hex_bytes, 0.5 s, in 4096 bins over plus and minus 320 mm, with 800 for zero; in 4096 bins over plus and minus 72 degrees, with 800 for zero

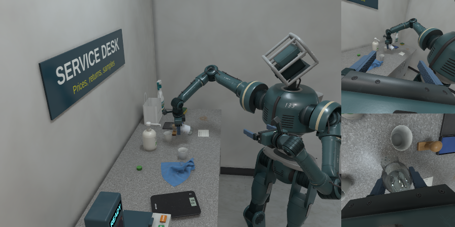R 18 858 1747, 2 97 24, 0 -24 97, 56. L 354 585 1167, -38 10 92, 93 4 37, 110. Camera 958, -2 39 92, 100 4 0

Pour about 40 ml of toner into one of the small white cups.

84E8AE873850782932916800800800800800800000
